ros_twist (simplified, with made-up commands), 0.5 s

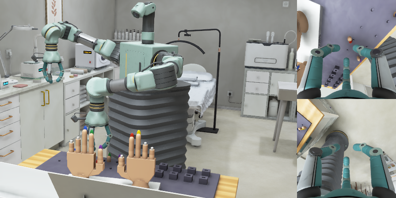R 419 -282 306, 0 0 -100, -61 -79 0, 39, tips 0 -28 146, 24 14 146, -24 14 147. L 466 249 120, 0 0 -100, 5 -100 0, 39, tips 0 27 147, 24 -14 146, -24 -14 147. Base. Camera 1232 1550 653, -60 -77 -22, -79 61 4

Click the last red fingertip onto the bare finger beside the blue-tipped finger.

right_twist: {linear: {x: 0.000, y: 0.000, z: 0.000}, angular: {x: 0.00, y: 0.00, z: 0.00}}
right_gripper: {position: 0.039}
right_thumb: {thumb_x: 0.000, thumb_y: 0.000, thumb_z: 0.000}
right_index: {index_x: 0.000, index_y: 0.000, index_z: 0.000}
right_middle: {middle_x: 0.000, middle_y: 0.000, middle_z: 0.000}
left_twist: {linear: {x: -0.001, y: -0.012, z: -0.064}, angular: {x: 0.01, y: -0.01, z: -0.05}}
left_gripper: {position: 0.039}
left_thumb: {thumb_x: 0.000, thumb_y: 0.000, thumb_z: 0.000}
left_index: {index_x: 0.000, index_y: 0.000, index_z: 0.000}
left_middle: {middle_x: 0.000, middle_y: 0.000, middle_z: 0.000}
cmd_vel: {linear: {x: 0.000, y: 0.000}, angular: {z: 0.000}}
